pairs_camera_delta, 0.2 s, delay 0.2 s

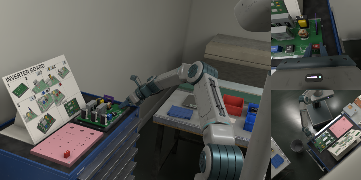R -68 80 1647, -73 48 49, 38 -32 87, 25. Camera 723, 9 -92 -38

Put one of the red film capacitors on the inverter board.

position x=+0 y=+0 z=+0 rotation rx=+0.1 ry=+0.1 rz=-0.2 grip=+15
